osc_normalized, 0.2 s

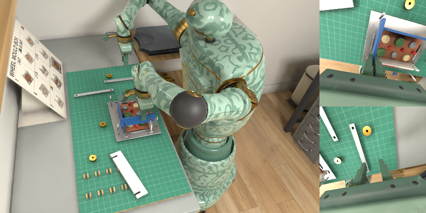R 396 -294 94, 0 0 -100, -2 -100 0, 34. L 405 89 103, 0 0 -100, 0 -100 0, 5. Base. Camera 598 775 867, -25 -67 -70, -95 29 6

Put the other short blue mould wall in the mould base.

[0.000, 0.000, 0.000, 0.000, 0.000, 0.000, 0.38, 0.000, 0.000, -0.022, 0.000, 0.000, 0.000, 1.00, 0.000, 0.000, 0.000]
